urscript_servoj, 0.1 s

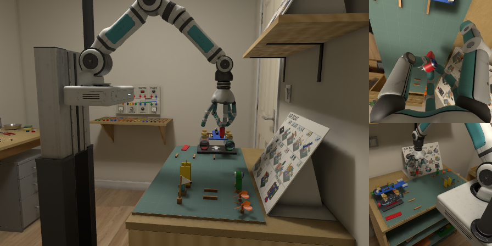R joints -2 39 97 -1 45 45, 626 24 1068, 0 -1 -100, 74 -68 1, 22, tips 0 -17 146, 89 -29 145, 10 16 146, -12 17 146, -89 -29 145. Torso joints 861. Base. Camera 601 -1149 1245, -12 98 -15, 99 12 1
servoj([-0.0436, 0.6735, 1.6846, -0.0108, 0.7796, 0.7936])
rq_move(220)
set_thumb([0.000, -0.017, 0.146])
set_index([0.089, -0.029, 0.145])
set_middle([0.010, 0.016, 0.146])
set_ring([-0.012, 0.017, 0.146])
set_little([-0.089, -0.029, 0.145])
set_torso([0.861])
set_base([0.000, 0.000, 0.0000])

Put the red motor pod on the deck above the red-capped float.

servoj([-0.1506, 0.6514, 1.7219, 0.0010, 0.7663, 0.6878])
rq_move(243)
set_thumb([0.000, 0.012, 0.124])
set_middle([-0.005, -0.009, 0.127])
set_ring([0.004, -0.007, 0.127])
set_base([0.000, 0.000, 0.0001])
